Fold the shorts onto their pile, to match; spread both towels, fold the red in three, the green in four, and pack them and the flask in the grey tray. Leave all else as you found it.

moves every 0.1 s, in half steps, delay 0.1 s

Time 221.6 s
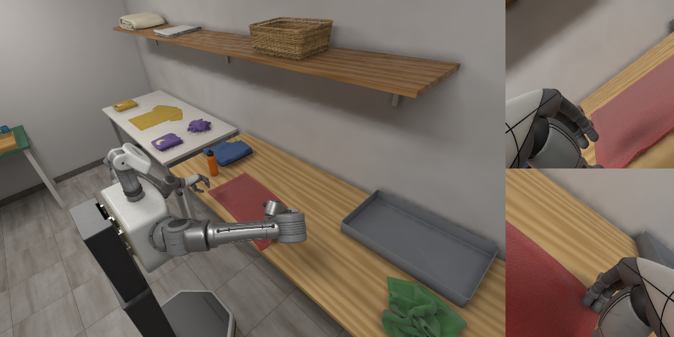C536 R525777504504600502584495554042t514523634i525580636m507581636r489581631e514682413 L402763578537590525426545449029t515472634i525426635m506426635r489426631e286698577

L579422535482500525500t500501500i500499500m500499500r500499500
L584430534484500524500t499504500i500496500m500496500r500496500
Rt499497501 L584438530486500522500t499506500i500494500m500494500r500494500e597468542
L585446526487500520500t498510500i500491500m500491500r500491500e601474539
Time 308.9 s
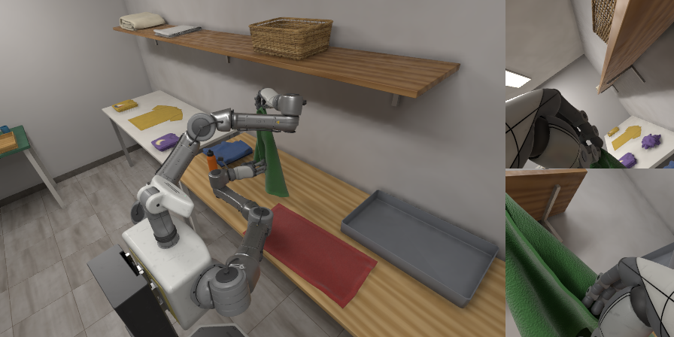C536 R488700543557518580582479446037t514524634i525577635m506578635r489578632e486709447 L499625542463575556542567438000t519450632i527439636m506439635r489446632e441612478

Lt502476487
Lt502476487
Lt502476487
Lt502476487
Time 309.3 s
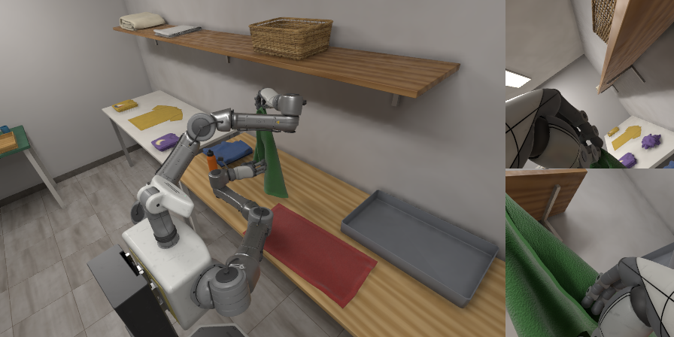C536 R488700543557518580582479446037t514524634i525577635m506578635r489578632e486709447 L499625542463575556542567438000t519450632i527439636m506439635r489446632e441612478

Lt502476487
Lt502476487
Lt502476487
Lt502476487
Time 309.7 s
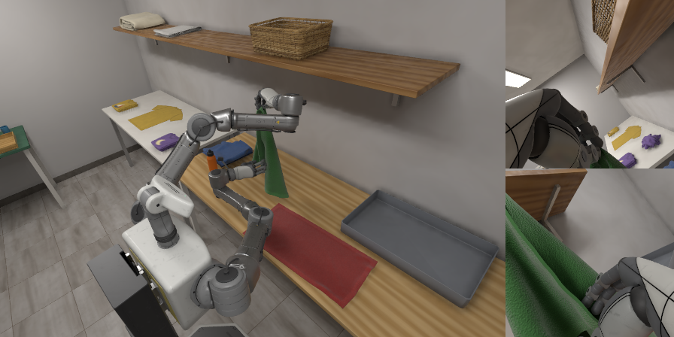C536 R488700543557518580582479446037t514524634i525577635m506578635r489578632e486709447 L499625542463575556542567438000t519450632i527439636m506439635r489446632e441612478

Lt502476487
Lt502476487
Lt502476487
Lt502476487
